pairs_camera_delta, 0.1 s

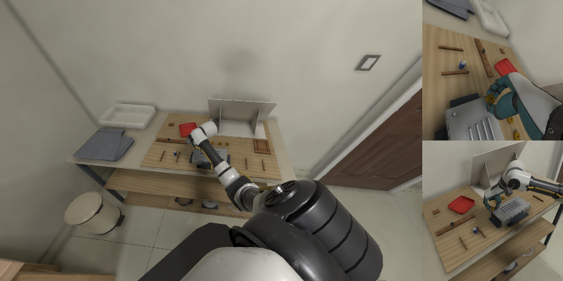R -88 33 857, 1 70 72, -61 -57 55, 15, tips 14 33 124, 25 62 126, 5 62 125, -10 41 57, -22 41 52. Base. Head -39 45. Camera 719, 0 -70 -72

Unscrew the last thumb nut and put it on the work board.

position x=+0 y=-1 z=+0 rotation rx=-0.3 ry=-19.0 rz=-18.8 grip=-14 thumb thumb_x=+2 thumb_y=+15 thumb_z=-5 index index_x=-3 index_y=-11 index_z=-4 middle middle_x=+1 middle_y=-7 middle_z=-3 ring ring_x=-1 ring_y=+1 ring_z=-1 little little_x=+0 little_y=+0 little_z=+0 | base forward=+0 left=+0 turn_left=+0.0
